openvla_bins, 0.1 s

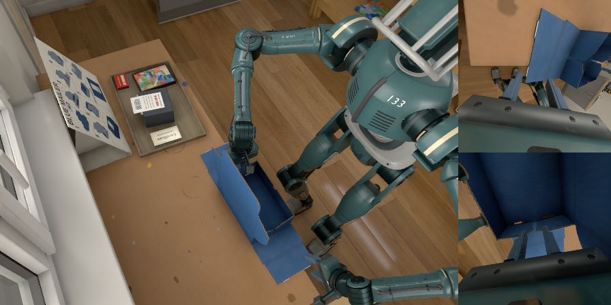R 29 53 1246, -6 54 84, -87 39 -31, 32. L 256 346 1123, -36 -4 93, -36 -92 -17, 48. Base. Camera 1156, 6 -53 -85

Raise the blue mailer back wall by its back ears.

128 128 128 128 128 128 76 128 128 128 128 128 128 111 128 128 128
